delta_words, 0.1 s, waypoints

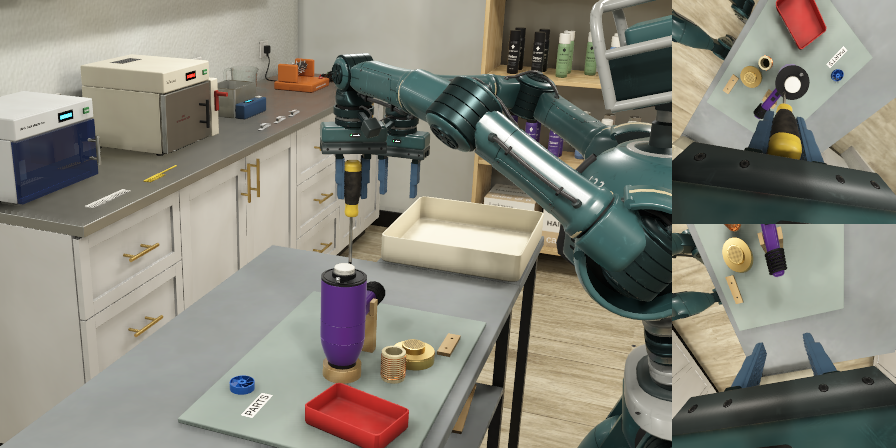R 135 509 1661, 0 100 1, -93 0 37, 52. L 36 445 1439, 0 100 0, -99 0 -10, 29. Base. Camera 1622, 1 33 94, 100 -2 0

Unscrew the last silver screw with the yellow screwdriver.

R right 0 cw 1 L up 6 away 1 cw 14 close 28 B500500500
